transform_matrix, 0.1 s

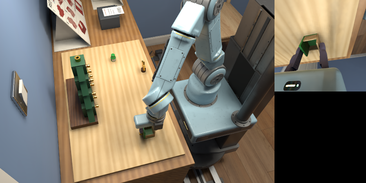R 370 193 852, 0 0 -100, -100 3 0, 47. Camera 552 618 1678, -16 -59 -79, -97 25 0
matrix: -0.030 -1.000 0.000 0.370 -1.000 0.030 -0.002 0.193 0.002 0.000 -1.000 0.852; gripper: 0.047

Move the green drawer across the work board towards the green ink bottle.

matrix: -0.030 -1.000 0.000 0.372 -1.000 0.030 -0.003 0.194 0.003 0.000 -1.000 0.852
